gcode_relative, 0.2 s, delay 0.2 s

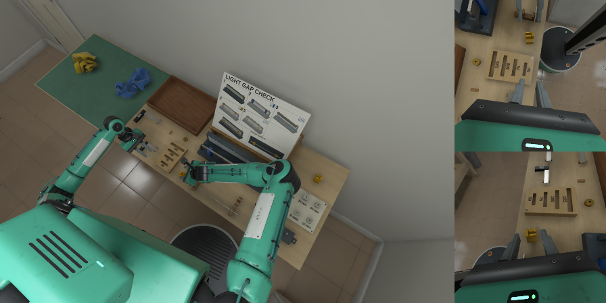R 428 184 934, -3 69 -72, 100 5 1, 45. L 438 385 996, -9 -44 -89, -98 19 0, 24. Base. Camera 220 -218 2022, 33 21 -92, 40 -91 -6

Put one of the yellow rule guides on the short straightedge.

T1 G91 G1 X-2.8 Y6.6 Z-8.2 A-2.6 B0.4 C-0.7 S44.6
T2 G91 G1 X-0.3 Y-0.7 Z0.4
